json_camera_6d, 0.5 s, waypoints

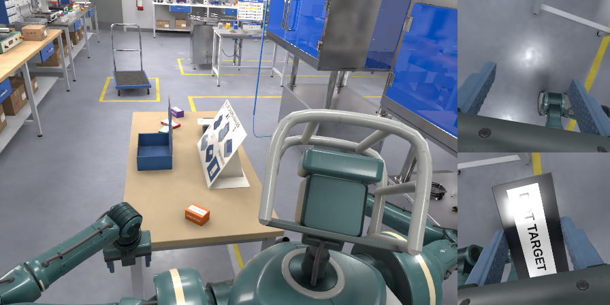R 290 270 1055, -13 75 65, 95 -8 29, 57. L -263 298 892, -15 71 69, 96 -7 28, 80. Base. Camera 1686, 7 -87 -48
{"right": {"position": [0.290, 0.270, 1.055], "rotation": [-0.273, -0.656, 0.704, 0.953, -0.081, 0.293], "gripper": 0.057}, "left": {"position": [-0.263, 0.298, 0.892], "rotation": [-0.249, -0.697, 0.672, 0.958, -0.073, 0.278], "gripper": 0.080}, "base": [0.000, 0.000, 0.000]}

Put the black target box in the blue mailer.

{"right": {"position": [0.290, 0.269, 1.055], "rotation": [-0.273, -0.655, 0.704, 0.953, -0.082, 0.292], "gripper": 0.047}, "left": {"position": [-0.263, 0.298, 0.892], "rotation": [-0.249, -0.698, 0.672, 0.958, -0.073, 0.278], "gripper": 0.080}, "base": [0.005, 0.091, -0.102]}
